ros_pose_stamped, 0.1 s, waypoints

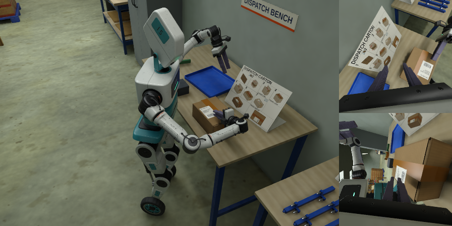R 399 1 1026, -60 72 -34, 21 -26 -94, 12. L 426 245 1202, 41 -11 -91, -26 -97 0, 54. Base. Camera 467 -1279 2074, -21 74 -64, 97 25 -3
right_pose: {position: {x: 0.3991, y: 0.0006, z: 1.0261}, orientation: {x: -0.769, y: -0.277, z: 0.197, w: 0.542}}
right_gripper: {position: 0.0123}
left_pose: {position: {x: 0.4260, y: 0.2454, z: 1.2022}, orientation: {x: 0.968, y: -0.129, z: 0.216, w: 0.028}}
left_gripper: {position: 0.0539}
base: {forward: 0.0000, left: 0.0000, turn_left: 0.000}

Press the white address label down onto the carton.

right_pose: {position: {x: 0.3590, y: 0.0485, z: 1.0174}, orientation: {x: -0.782, y: -0.281, z: 0.191, w: 0.522}}
right_gripper: {position: 0.0073}
left_pose: {position: {x: 0.4250, y: 0.2458, z: 1.2026}, orientation: {x: 0.968, y: -0.127, z: 0.214, w: 0.028}}
base: {forward: 0.0004, left: 0.0001, turn_left: 0.001}
